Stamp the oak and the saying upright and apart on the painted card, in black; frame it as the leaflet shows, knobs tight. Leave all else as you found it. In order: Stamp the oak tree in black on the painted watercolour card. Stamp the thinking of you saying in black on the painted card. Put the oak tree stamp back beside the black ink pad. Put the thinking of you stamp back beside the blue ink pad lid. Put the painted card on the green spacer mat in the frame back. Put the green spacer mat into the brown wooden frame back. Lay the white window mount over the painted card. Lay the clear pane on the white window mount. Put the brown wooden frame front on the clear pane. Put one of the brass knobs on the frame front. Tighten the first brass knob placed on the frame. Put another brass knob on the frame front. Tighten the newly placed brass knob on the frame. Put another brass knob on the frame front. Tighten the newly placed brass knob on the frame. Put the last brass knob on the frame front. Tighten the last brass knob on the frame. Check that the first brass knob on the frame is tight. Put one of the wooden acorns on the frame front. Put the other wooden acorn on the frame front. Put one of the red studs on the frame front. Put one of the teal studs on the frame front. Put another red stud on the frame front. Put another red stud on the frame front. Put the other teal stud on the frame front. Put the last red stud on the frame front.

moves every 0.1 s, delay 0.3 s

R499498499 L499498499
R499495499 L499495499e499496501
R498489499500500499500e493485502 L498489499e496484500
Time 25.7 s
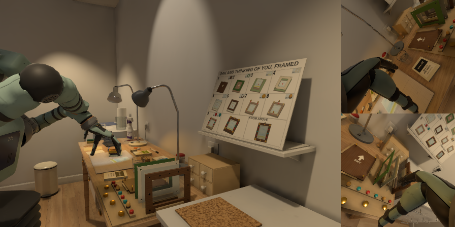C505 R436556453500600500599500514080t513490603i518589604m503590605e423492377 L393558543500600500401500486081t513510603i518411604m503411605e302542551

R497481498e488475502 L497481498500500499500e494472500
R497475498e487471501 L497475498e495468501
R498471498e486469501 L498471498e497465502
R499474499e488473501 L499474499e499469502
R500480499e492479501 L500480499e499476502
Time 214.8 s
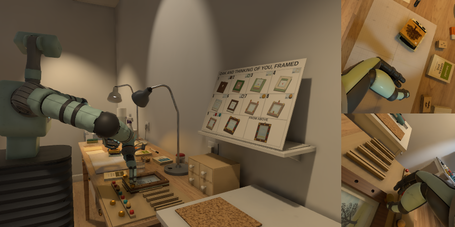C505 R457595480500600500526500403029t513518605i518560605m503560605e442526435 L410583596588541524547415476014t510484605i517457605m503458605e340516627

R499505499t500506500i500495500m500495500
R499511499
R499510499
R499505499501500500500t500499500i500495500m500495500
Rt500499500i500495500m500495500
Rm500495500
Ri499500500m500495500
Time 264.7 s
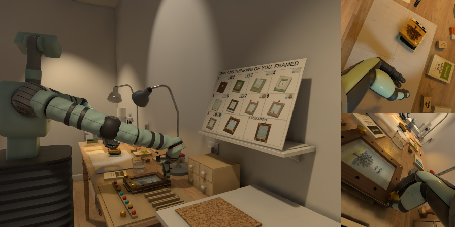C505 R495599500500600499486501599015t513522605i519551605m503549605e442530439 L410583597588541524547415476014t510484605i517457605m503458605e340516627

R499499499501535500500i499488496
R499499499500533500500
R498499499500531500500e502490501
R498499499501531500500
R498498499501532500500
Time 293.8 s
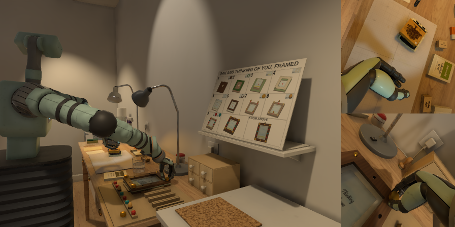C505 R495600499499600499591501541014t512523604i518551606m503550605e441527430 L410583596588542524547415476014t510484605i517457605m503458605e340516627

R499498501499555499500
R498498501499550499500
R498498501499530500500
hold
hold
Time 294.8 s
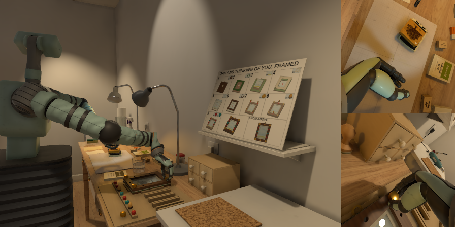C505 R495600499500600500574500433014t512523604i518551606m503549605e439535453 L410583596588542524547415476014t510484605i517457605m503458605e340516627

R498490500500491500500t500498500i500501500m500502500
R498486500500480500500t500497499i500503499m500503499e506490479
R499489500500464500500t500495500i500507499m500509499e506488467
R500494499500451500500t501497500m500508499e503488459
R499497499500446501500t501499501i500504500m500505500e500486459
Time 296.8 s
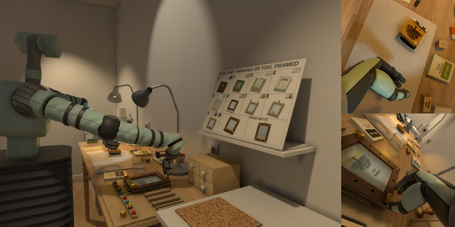C505 R494595499499600501470499595029t513518604i518561605m503560605e442530446 L410583596588542524547415476014t510484605i517457605m503458605e340516627

R499499499
R499500500t500503500i500497500m500497500
R499505500t500505500i500495500m500495500
R499510499i500495500m500495500
R499508499500500500500t500504500i500495500m500495500
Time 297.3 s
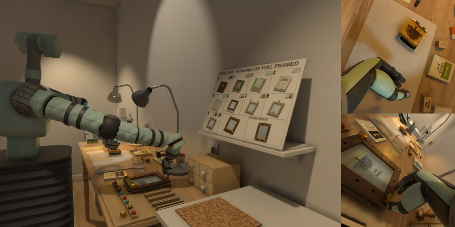C505 R494595499500600500470500595029t513518604i518561605m503560605e442530447 L410583596588542524547415476014t510484605i517457605m503458605e340516627

R498504500t500499500i500495500m500495500
R498501500t500499500i500495500m500495500
Ri500494500m500495500
Ri499500500m500495500
Rm500494500
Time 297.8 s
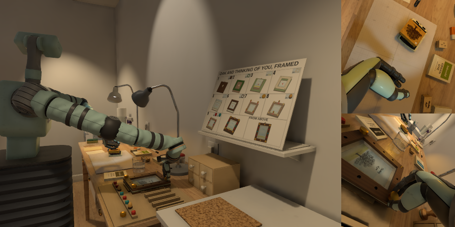C505 R494600499500600500470500595019t513521605i518554606m503553605e441531452 L410583596588542524547415476014t510484605i517457605m503458605e340516627

Rt500503499i500496499m500499499
Rt501509498i500491498m501498498
Rt501515497i500489497m501497498
R498498499500503500500t501516496i499489496m501495498
R499498499500515500500t501512497i499491497m500496498
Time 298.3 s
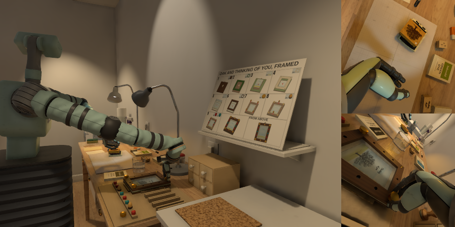C505 R494600500500600500470500595017t513521604i518552606m503549606e441531452 L410583596588542524547415476014t510484605i517457605m503458605e340516627

R499498499500529500500t501512497i499490497
R498498498500536499500t502514496m500496498e498493455
R498498498501538499500t502516495i499489496m500495498
R499498499501538500500t503517495i499488496
R499498500500537500500
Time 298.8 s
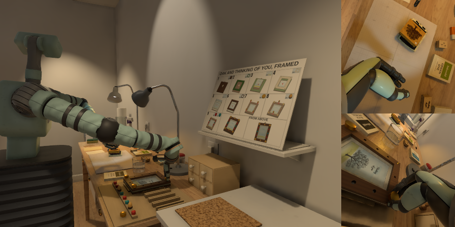C505 R495600499500600498500502600015t512522604i518551606m503549605e441530435 L410583596588542524547415476014t510484605i517457605m503458605e340516627

R498498500500536500500
R497499500501534500500e501495497
R498499500501533500500
R499498499500535499500
R499498499499540499500
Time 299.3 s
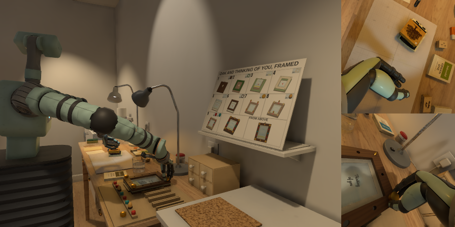C505 R494600499499600499565501576014t511523604i517551606m503549605e442521428 L410583596588542524547415476014t510484605i517457605m503458605e340516627

R499498500499545499500t505516495m501494497
R499498500499551500500
R499498500499555500500e500515540
R499498500499555499500
R499498501499552499500
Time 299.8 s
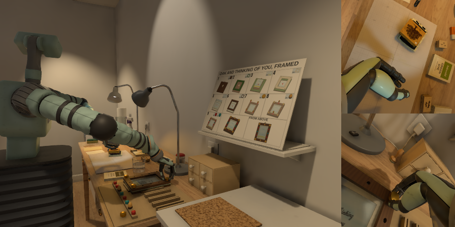C505 R495600499499600500600501509014t512523604i517551606m503549605e441530435 L410583596588542524547415476014t510484605i517457605m503458605e340516627

R497498500499534500500
R497498500498513501500t508517495i498488495
hold
hold
R498497500t504513497i500490497m500495498
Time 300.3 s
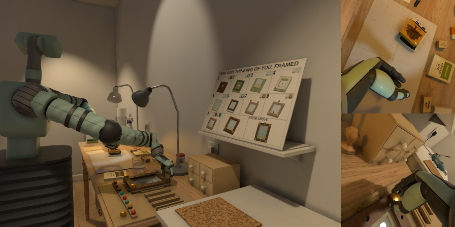C505 R495600499500600500575500433014t511523604i518550606m503550605e440535452 L410583597588542524547415477014t510484605i517457605m503458605e340516627

Rt501505499i500496499m500498499
R498496500t499500500i499500500m500501500
R498495500500498500500t499499500i499501500m500502500
R499490500500490500500t499498500i500501500m500502500
R499487499501480500500t500497499i500501499m500502499e505490479
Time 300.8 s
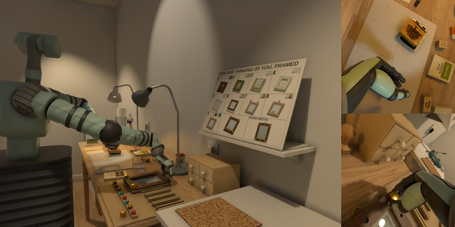C505 R495600499500600499574500433016t513522604i518552606m503550606e440535453 L410583596588542524547415476014t510484605i517457605m503458605e340516627

R499489499501465500500t500495500i500505499m500505499e505487467
R499493499500451501500i500508499m500508500e503487460
R499497499500446501500t500499500e500487460
R499499499501445501500i500503500
R499499499501445501500
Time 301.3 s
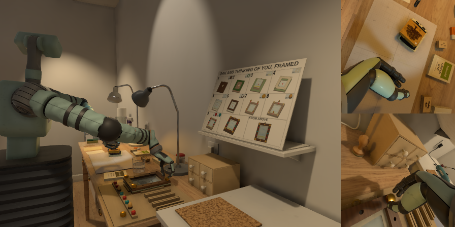C505 R495595499500600500595500469024t512518604i517556605m503555605e442529439 L410583596588542524547415476014t510484605i517457605m503458605e340516627

R498499499501447501500e503479485
R499498499501453500500
R501497498501461500500
R502496499501463500500e498512504
R501497500501459500500e494530510
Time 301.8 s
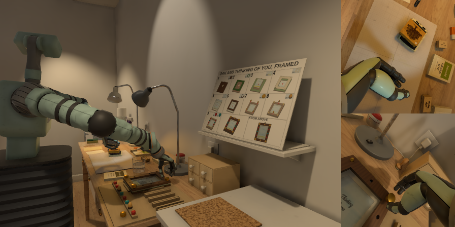C505 R494596499499600498576502565030t512518604i517560605m503560606e442520427 L410583596588542524547415476014t510484605i517457605m503458605e340516627

R499498499501453501500
R498499499501450501500
R498499500501453500500
R498499501501471500500
hold
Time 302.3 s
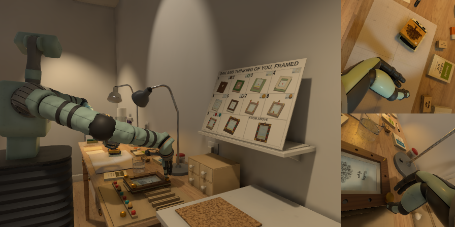C505 R495595499500600499504501600030t512518604i517560605m503560606e441530437 L410583596588542524547415476014t510484605i517457605m503458605e340516627

hold
R498497498
hold
hold
R498505500t500502501i500497500m500496500
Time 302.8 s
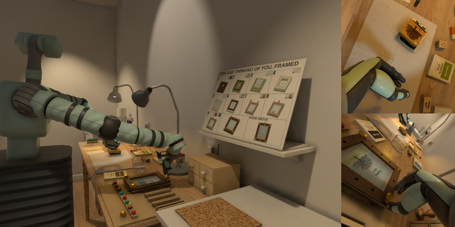C505 R494595499500600500469500595030t512518604i517560605m503560606e442530447 L410583596588542524547415476014t510484605i517457605m503458605e340516627

R498511500t500508501i500492500m500491500
R498509500t500512500i500488500m500488500
R498504500499500499500t501504499i500498499m500498499
R498501500t501508497i500496498m500499498
Rt502514495i500493497m500499498
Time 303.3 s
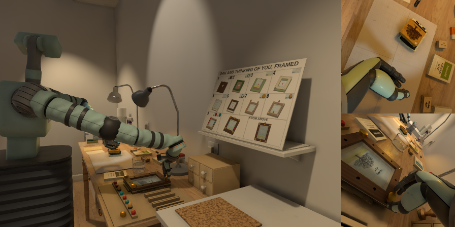C505 R494599499500600500470500595021t512521605i517556606m503555606e441532451 L410583596588542524547415476014t510484605i517457605m503458605e340516627

Rt502517495i500491497m500497498
hold
R498498500i499491497m501497499
hold
hold
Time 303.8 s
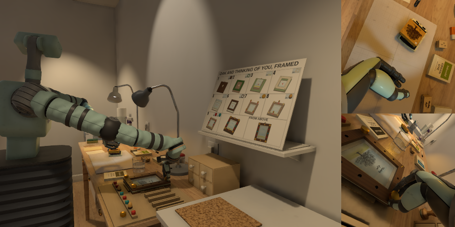C505 R494600499500600499470501595015t513524604i518553605m503552604e441532451 L410583596588542524547415476014t510484605i517457605m503458605e340516627

R498498500500502500500
R499498500500515500500
R499498500500529500500
R498498499501536499500e498495456
R498498500501538499500
R499498500500538500500
R499498500500538500500
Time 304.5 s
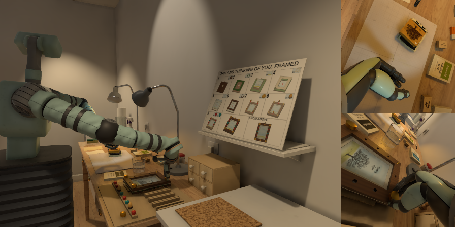C505 R495600499500600498500502600015t511524604i518553605m504551604e440531435 L410583596588542524547415476014t510484605i517457605m503458605e340516627

R498498500501536499500
R498498500501535500500
R499498500500535500500t506514496m500496499
R499498500500536499500
R499498500500541499500
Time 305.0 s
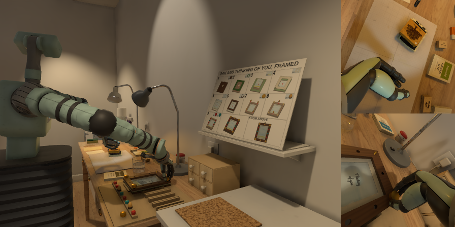C505 R494600499500600499565501576015t510525604i518553605m504552604e442522428 L410583596588542524547415476014t510484605i517457605m503458605e340516627

R500498501500546499500
R500498501499551499500e500516532
R500498500499554499500
R500498500499556499500
R500498500498551500500
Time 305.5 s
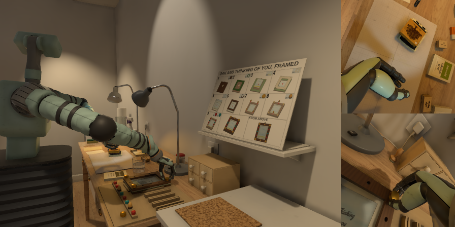C505 R494600499499600501600501507015t511525604i518554605m504551605e441530435 L410583596588542524547415476014t510484605i517457605m503458605e340516627

R499498500498531500500t506515495m500497498e498503535
R499498500499511500500
R499498499
hold
Rt506511497i499493498
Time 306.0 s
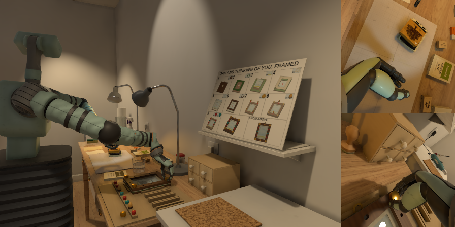C505 R495600499501600500575500434015t510525604i518553605m504552604e440535452 L410583596588542524547415476014t510484605i517457605m503458605e340516627

R500497499t502504500i500498500m500499500
R500496499t500499500i500501500m500501500
R499496499t500499500i500501500m500502500
R499495499499499500500t500499500i500502500m500502500
R499491499499491500500t501498500i500502500m500502500
